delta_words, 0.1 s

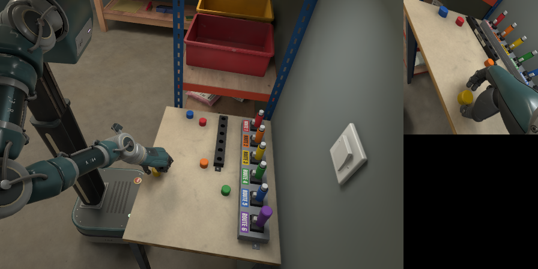R -108 757 493, 0 100 0, 88 0 48, 40, tips 15 19 125, 23 74 125, 6 74 126, -10 40 66, -22 39 59. Base. Camera 786, 5 75 66, 100 -7 0

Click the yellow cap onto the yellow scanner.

R down 9 close 8t500504500i500495500m500494500r500500500l500500499 B500500500
